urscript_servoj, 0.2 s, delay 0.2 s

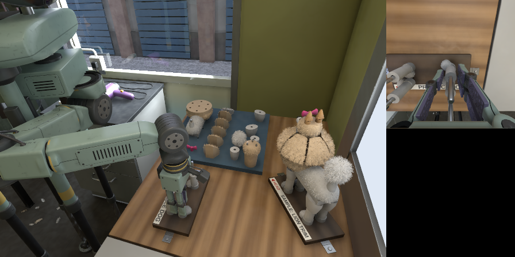R joints 109 103 -85 121 -77 88 36, 505 -300 68, 0 0 -100, -40 -92 0, 31. Torso joints 618. Base. Camera 538 -744 631, 3 82 -57, 99 -9 -7
servoj([1.8975, 1.7947, -1.4806, 2.1085, -1.3355, 1.5360, 0.6242])
rq_move(189)
set_torso([0.618])
set_base([0.000, 0.000, 0.0000])

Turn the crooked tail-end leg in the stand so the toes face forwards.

rq_move(215)
